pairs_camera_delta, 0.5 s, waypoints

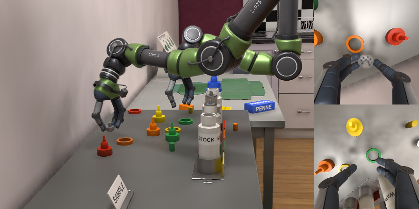R 84 -10 1718, 4 97 25, 75 -19 63, 45, tips 0 -32 146, 12 31 147, -12 31 147. L -154 65 1523, 4 97 25, -69 21 -69, 30, tips 0 24 145, 12 -24 147, -12 -23 147. Base. Camera 483, -3 -97 -23

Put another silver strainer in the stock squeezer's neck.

R: position x=+0 y=+0 z=+0 rotation rx=+0.1 ry=+0.0 rz=+0.0 grip=+1 thumb thumb_x=+0 thumb_y=+0 thumb_z=+0 index index_x=+0 index_y=+1 index_z=+0 middle middle_x=+0 middle_y=+0 middle_z=+0 | L: position x=+39 y=-5 z=-50 rotation rx=+0.0 ry=+1.6 rz=+0.4 grip=-15 thumb thumb_x=+0 thumb_y=-3 thumb_z=-1 index index_x=+0 index_y=+3 index_z=-1 middle middle_x=+0 middle_y=+3 middle_z=-1 | base forward=+0 left=+0 turn_left=+0.0
